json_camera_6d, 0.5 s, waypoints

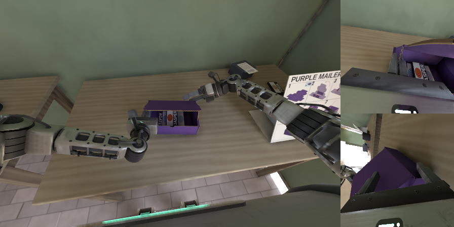R 92 -71 613, -88 28 37, 40 5 91, 101. L -102 -12 555, 3 -60 80, 100 5 0, 2. Base. Head -8 53. Camera 1326, 0 -61 -79
{"right": {"position": [0.092, -0.071, 0.613], "rotation": [-0.236, -0.958, 0.160, 0.404, 0.053, 0.913], "gripper": 0.101}, "left": {"position": [-0.102, -0.012, 0.555], "rotation": [0.037, -0.799, -0.600, 0.999, 0.045, 0.001], "gripper": 0.002}, "base": [0.000, 0.000, 0.000], "head": [-0.131, 0.918]}

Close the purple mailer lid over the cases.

{"right": {"position": [0.086, -0.061, 0.616], "rotation": [-0.260, -0.960, 0.103, 0.389, -0.007, 0.921], "gripper": 0.098}, "left": {"position": [-0.105, -0.014, 0.557], "rotation": [0.045, -0.804, -0.592, 0.999, 0.051, 0.007], "gripper": 0.026}, "base": [0.000, 0.000, 0.000], "head": [-0.130, 0.918]}
